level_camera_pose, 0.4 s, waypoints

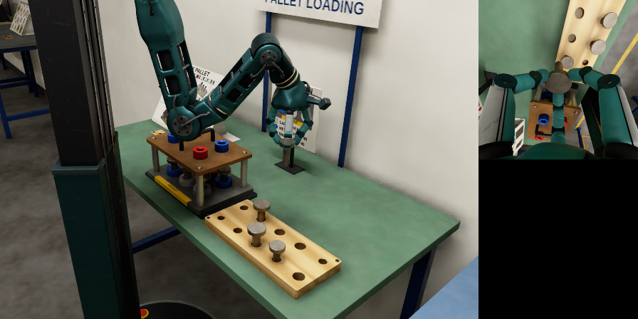R 128 422 953, 0 100 0, -92 0 -38, 33, tips 0 -24 151, 22 13 151, -22 13 151. Base. Camera 1511, 1 45 90, 100 -1 0
R532605488500600500408500462033t500500500i500500500m500500500 B500500500

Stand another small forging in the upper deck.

R531605489500600500408500461018t500520490i473484484m526485484 B444495588
